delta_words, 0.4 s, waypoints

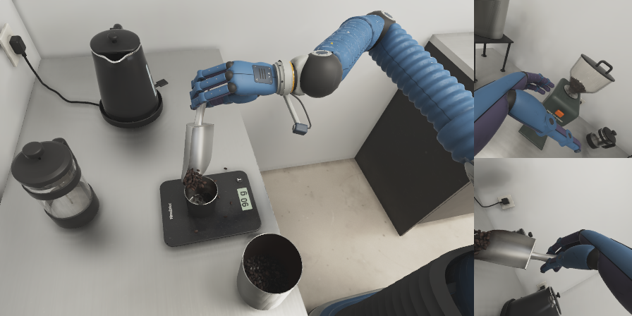R -39 404 449, -79 60 14, -59 -67 -45, 3, tips 16 36 145, 24 59 143, 6 48 143, -11 50 139. L 125 229 -94, -75 30 59, 58 -15 80, 116, tips 15 27 139, 23 -111 142, 6 -111 142, -11 -112 137. Camera 641, 6 79 61, 100 -8 0

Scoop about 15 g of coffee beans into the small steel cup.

R right 7 down 1 near 3 tipaway 1 ccw 3 tipleft 6 close 2t501520497i496482492m500496498r500496498 L right 0 tipaway 0
